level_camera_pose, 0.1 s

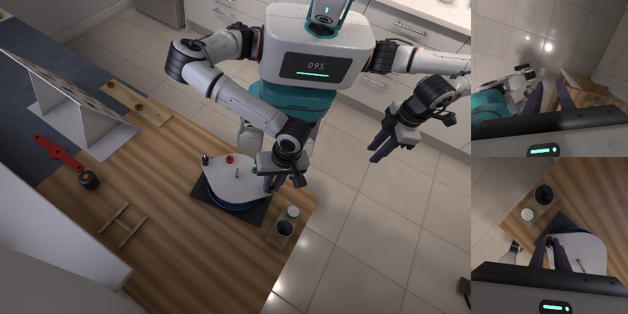R 166 711 351, 0 100 0, -99 0 -11, 22. L 485 650 450, -1 100 0, -13 0 -99, 34. Base. Camera 1647, 7 84 54, 100 -8 0
R542678338500600500401500489022 L621662363499600500487500401034 B500500500

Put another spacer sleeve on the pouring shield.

R542678338500600500401500489037 L621662362
